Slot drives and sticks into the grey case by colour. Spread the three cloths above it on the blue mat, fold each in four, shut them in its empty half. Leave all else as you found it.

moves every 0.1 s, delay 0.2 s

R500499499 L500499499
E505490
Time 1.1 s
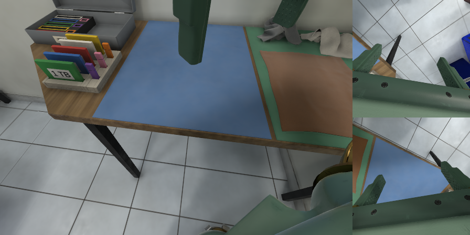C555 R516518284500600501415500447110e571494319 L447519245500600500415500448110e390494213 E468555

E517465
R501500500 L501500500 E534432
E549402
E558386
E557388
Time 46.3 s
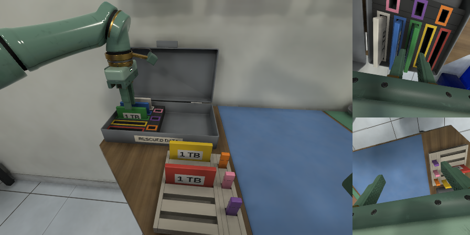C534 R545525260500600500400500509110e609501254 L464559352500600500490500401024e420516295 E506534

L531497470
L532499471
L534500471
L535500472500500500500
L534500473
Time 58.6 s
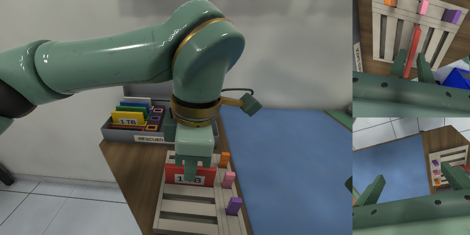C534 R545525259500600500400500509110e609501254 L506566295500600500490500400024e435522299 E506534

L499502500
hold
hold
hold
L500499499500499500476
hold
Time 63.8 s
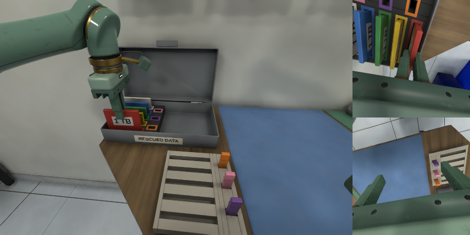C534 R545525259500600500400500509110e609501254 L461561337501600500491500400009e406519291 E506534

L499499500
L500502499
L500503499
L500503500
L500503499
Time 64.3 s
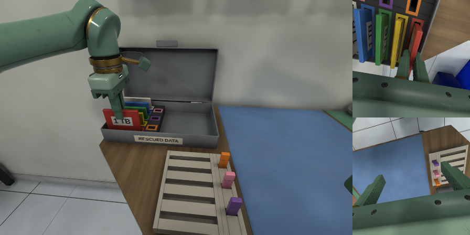C534 R545525259500600500400500509110e609501254 L460562337500600500491500400009e406519291 E506534

L500503499
L500503499
L500503499
L500503499
L500503499
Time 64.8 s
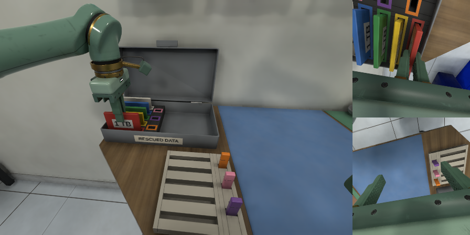C534 R545525259500600500400500509110e609501254 L460564337500600500491500400009e406520291 E506534

L500504500
L500504500
L500503499
L500503499
L500503499
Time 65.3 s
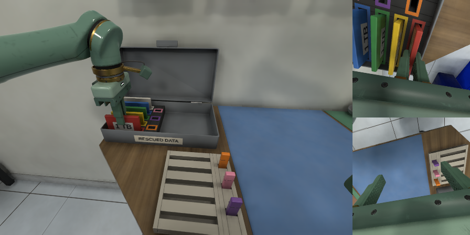C534 R545525259500600500400500509110e609501254 L460567337500600500491500400009e405522291 E506534

L500503499
L500503500
L500503500
L500499499
hold
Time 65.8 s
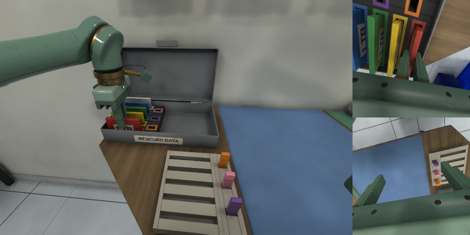C534 R545525259500600501400500509110e609501254 L460568337499600500491500400009e405522292 E506534

hold
hold
L500499500
hold
L500499500500500500515
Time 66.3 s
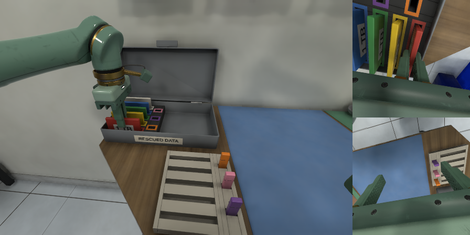C534 R545525259500600500400500509110e609501254 L460568337500600500491500400009e405522291 E506534

hold
hold
hold
L499488499
L500477498
L506473493
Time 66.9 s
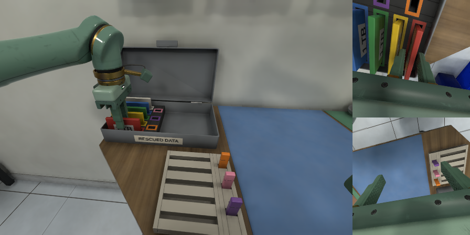C534 R545525259500600500400500509110e609501254 L460568337500600500491500400024e405521291 E506534

L513476489
L524484482
L533493476
L535498475
L535499476
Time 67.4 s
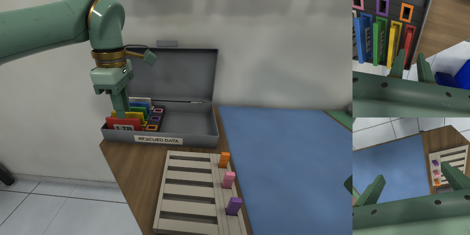C534 R545525259500600500400500509110e609501254 L468557331500600500491500400024e411515292 E506534

L535500477
L535501478
L536501477
L536501477500501500500
L536501477
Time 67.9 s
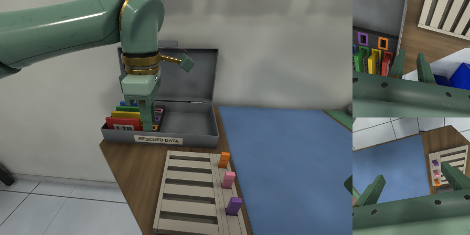C534 R545525259500600500400500509110e609501254 L488557319500600500491500400024e422515295 E506534

L535502477
L535502477e530504504
L534502477e531505503
L533502477e529504501
L532503477e529505500
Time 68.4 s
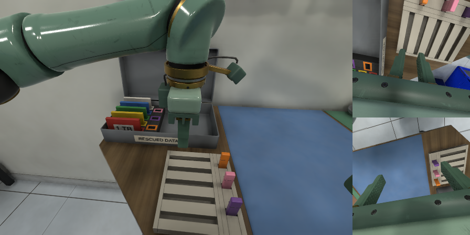C534 R545525259500600500400500509110e609501254 L507558306499600500490500401024e439516297 E506534

L529507478e528507500
L524509480e523506499
L518509484
L512507489
L506505494
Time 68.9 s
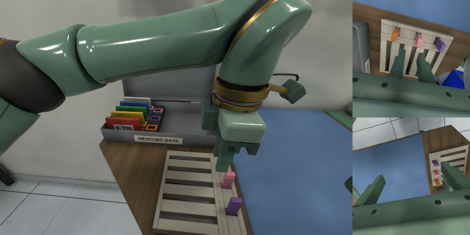C534 R545525259500600500400500509110e609501254 L523561295500600500490500401024e453518297 E506534

hold
hold
hold
L500502500
L500505500
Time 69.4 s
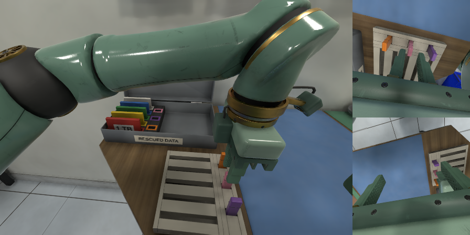C534 R545525259500600500400500509110e609501254 L525563293500600500490500401024e454520297 E506534

L500508500500499500500
L500510500
L501511500
L501510500
L500507500
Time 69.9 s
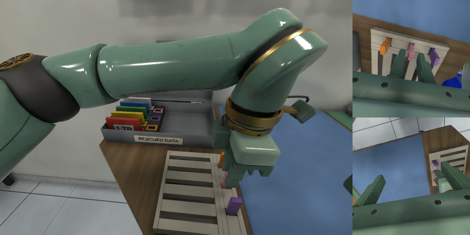C534 R545525259500600500400500509110e609501254 L526568293500600500491500400024e454523298 E506534

L500504500
L500502499
hold
hold
hold
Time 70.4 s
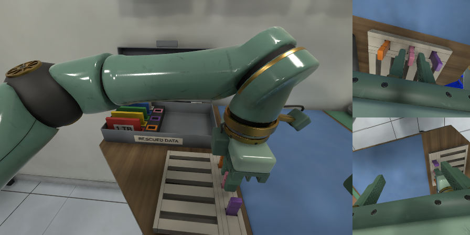C534 R545525259500600500400500509110e609501254 L526570293500600500491500400024e454524298 E506534

L500499500500500501476
hold
hold
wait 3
L500490499500500499500
L499480499
